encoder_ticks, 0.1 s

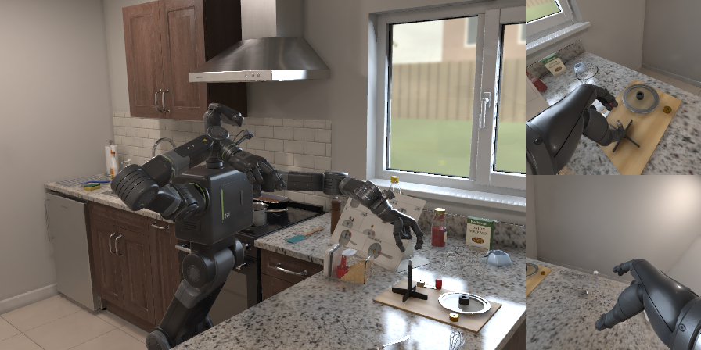R joints 137 64 -85 137 79 -95 96, 359 -219 432, 44 16 -88, 86 -37 36, 96, tips 15 -12 123, 24 105 124, 6 106 125, -10 40 66, -22 39 59. L joints 85 30 -82 80 43 -81 111, 658 178 183, 33 -26 -91, -62 -78 0, 44, tips 15 -17 124, 24 -76 125, 6 -76 125, -10 -40 66, -22 -39 60. Torso joints 381. Base. Camera 1084 -1398 744, -53 83 -19, 85 53 -3
3605,2771,1084,3605,2949,967,3144,96,15,-12,123,24,105,124,6,106,125,-10,40,66,-22,39,59,3018,2391,1116,2953,2541,1132,3306,44,15,-17,124,24,-76,125,6,-76,125,-10,-40,66,-22,-39,60,381,0,0,2048

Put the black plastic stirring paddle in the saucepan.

3605,2771,1084,3604,2948,968,3143,96,15,-12,123,24,105,125,7,107,125,-10,40,66,-21,39,60,3013,2390,1114,2950,2537,1137,3307,43,15,-18,124,24,-75,125,6,-76,125,-10,-40,66,-21,-39,60,381,0,0,2048
